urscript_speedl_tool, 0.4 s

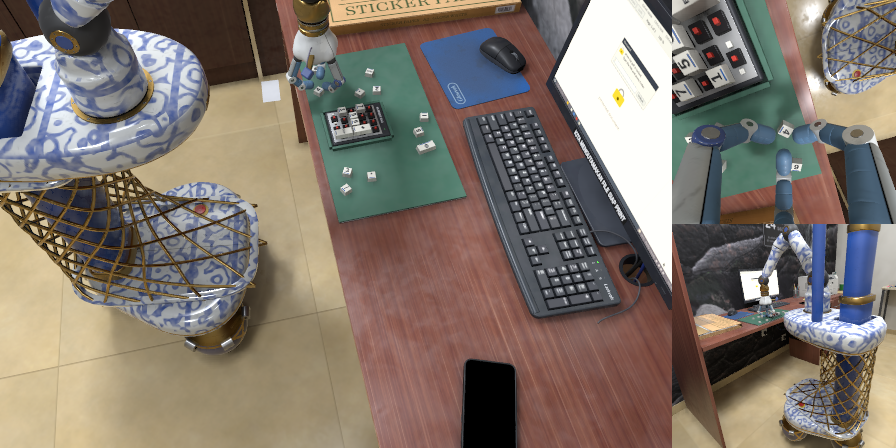R -74 885 893, 0 100 -1, -79 0 62, 22, tips 0 -19 133, 16 9 133, -17 9 132. Base. Camera 1672, -4 85 52, 100 4 0

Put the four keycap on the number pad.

speedl(in_tool([-0.001, 0.003, 0.003, 0.01, 0.00, -0.03]), a=5)
rq_move(216)
set_thumb([0.000, 0.000, 0.000])
set_index([0.000, 0.000, 0.000])
set_middle([0.000, 0.000, 0.000])
set_base([0.000, 0.000, 0.000])
